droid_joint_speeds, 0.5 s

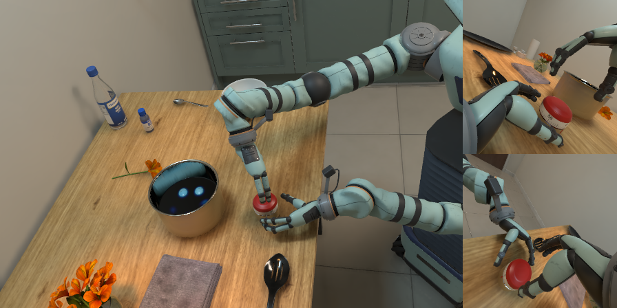R joints 97 41 -18 50 116 -117 -7, 727 -189 113, 0 0 -100, 35 94 0, 70, tips 13 -2 105, 18 81 105, 3 81 105. L joints 70 -6 -16 73 10 -46 103, 719 -162 39, 33 -90 -29, -94 -34 0, 77, tips 13 6 105, 18 -84 105, 3 -84 105. Torso joints 64. Camera 1008 395 874, -26 -67 -70, -83 53 -19

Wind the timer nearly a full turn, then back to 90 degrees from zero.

[0.00, -0.07, 0.03, -0.19, 0.03, -0.06, -0.31, 0.13, 0.000, 0.000, 0.000, 0.000, 0.000, 0.000, 0.000, 0.000, 0.000, 0.13, 0.03, -0.17, -0.31, -0.18, 0.24, 0.26, 0.04, 0.000, 0.000, 0.000, 0.000, 0.000, 0.000, 0.000, 0.000, 0.000, 0.000]
